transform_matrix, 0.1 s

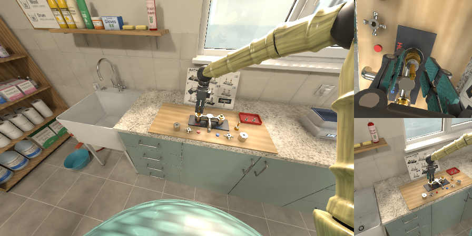R 785 -37 134, -1 0 -100, 99 -13 -1, 42. Base. Camera 133 13 612, 74 12 -66, 16 -99 0
matrix: 0.131 0.991 -0.006 0.785 0.991 -0.131 -0.004 -0.037 -0.005 -0.005 -1.000 0.134; gripper: 0.042
base: 0.000 0.000 0.000

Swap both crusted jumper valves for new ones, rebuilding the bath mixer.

matrix: 0.131 0.991 -0.007 0.785 0.991 -0.131 -0.004 -0.037 -0.005 -0.006 -1.000 0.168
